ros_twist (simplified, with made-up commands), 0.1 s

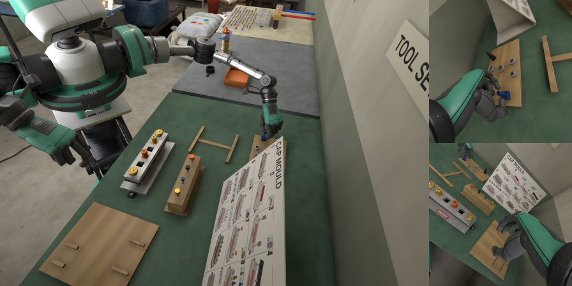R 436 -133 235, 0 1 -100, 71 70 0, 39, tips 14 20 124, 24 74 125, 6 74 125, -10 40 66, -22 39 60. L 518 539 37, 0 -1 -100, -90 43 -1, 13, tips 17 -27 106, 17 -66 108, 6 -43 74, -10 -41 66, -21 -39 60. Base. Camera 968 -104 702, -56 46 -70, 60 80 4

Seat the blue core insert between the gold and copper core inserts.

right_twist: {linear: {x: 0.000, y: 0.000, z: 0.000}, angular: {x: 0.00, y: 0.00, z: 0.00}}
right_gripper: {position: 0.039}
right_thumb: {thumb_x: 0.000, thumb_y: 0.000, thumb_z: 0.000}
right_index: {index_x: 0.000, index_y: 0.000, index_z: 0.000}
right_middle: {middle_x: 0.000, middle_y: 0.000, middle_z: 0.000}
right_ring: {ring_x: 0.000, ring_y: 0.000, ring_z: 0.000}
right_little: {little_x: 0.000, little_y: 0.000, little_z: 0.000}
left_twist: {linear: {x: 0.000, y: 0.000, z: 0.000}, angular: {x: 0.00, y: 0.00, z: 0.00}}
left_gripper: {position: 0.006}
left_thumb: {thumb_x: 0.000, thumb_y: 0.000, thumb_z: 0.000}
left_index: {index_x: 0.000, index_y: 0.000, index_z: 0.000}
left_middle: {middle_x: 0.000, middle_y: 0.000, middle_z: 0.000}
left_ring: {ring_x: 0.000, ring_y: 0.000, ring_z: 0.000}
left_little: {little_x: 0.000, little_y: 0.000, little_z: 0.000}
cmd_vel: {linear: {x: 0.000, y: 0.000}, angular: {z: 0.00}}
